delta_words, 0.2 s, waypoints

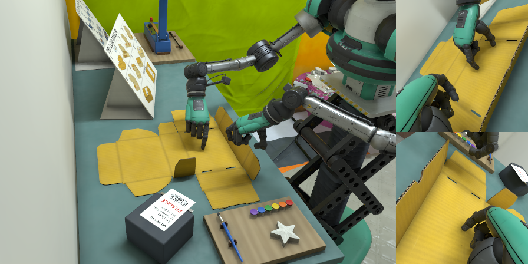R 39 671 957, -1 100 1, 13 1 -99, 49, tips 15 3 124, 16 91 126, 6 44 74, -10 41 66, -21 39 60. L 165 605 825, -2 100 0, 96 2 -29, 31, tips 16 -16 107, 16 -79 107, 6 -43 74, -10 -40 66, -22 -39 60. Base. Camera 689, 2 56 83, 100 -4 0

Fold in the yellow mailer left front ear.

R right 2 down 12 away 1 tipaway 2 open 2t501500500i501503500m500500500r500500500l501499500 L right 22 down 27 near 12 cw 5 tipright 1 close 1t500500499m500500500l500500500 B500500500
